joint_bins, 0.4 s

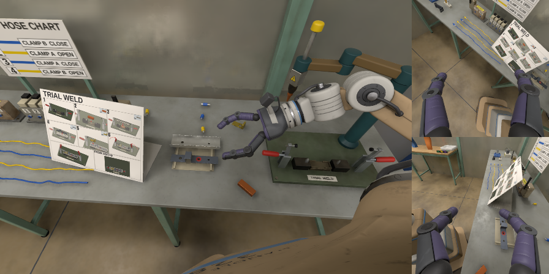R joints -6 61 9 127 -56 15 147, 338 -228 1175, 36 82 -44, 91 -41 0, 80, tips 0 -52 146, 0 45 147. L joints 45 120 -10 140 -61 13 -115, 326 444 1351, 68 0 -73, 20 -96 18, 126, tips 0 75 146, 0 -74 147. Torso joints 692. Base. Head -28 50. Camera 81 -36 1558, 57 -30 -77, -47 -88 0

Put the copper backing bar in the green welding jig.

60 104 152 127 141 74 102 110 128 136 128 128 123 128 127 128 128 128 128 128 128 255 128 128 128 128 128 128 128 128 128 128 128 128
